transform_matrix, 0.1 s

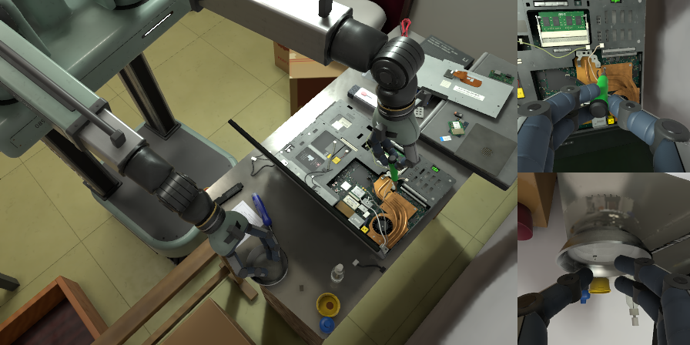R 681 -124 36, 70 10 -71, -15 99 -1, 20, tips 0 -19 146, 12 18 147, -12 18 147. L 787 173 147, 21 1 -98, 94 -26 20, 7, tips 0 11 145, 12 -11 146, -12 -14 146. Camera 864 -259 828, -36 32 -87, 78 62 -10
right matrix: -0.697 -0.147 0.702 0.681 -0.109 0.989 0.099 -0.124 -0.708 -0.008 -0.706 0.036; gripper: 0.020; thumb: 0.000 -0.019 0.146; index: 0.012 0.018 0.147; middle: -0.012 0.018 0.147
left matrix: 0.257 0.943 0.211 0.787 0.965 -0.264 0.007 0.173 0.062 0.202 -0.977 0.147; gripper: 0.007; thumb: 0.000 0.011 0.145; index: 0.012 -0.011 0.146; middle: -0.012 -0.014 0.146

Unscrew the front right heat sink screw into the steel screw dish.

right index: 0.012 0.019 0.147
left matrix: 0.257 0.943 0.211 0.785 0.965 -0.264 0.007 0.172 0.062 0.202 -0.977 0.154; gripper: 0.000; thumb: 0.000 -0.002 0.139; index: 0.012 -0.002 0.142; middle: -0.012 -0.002 0.141
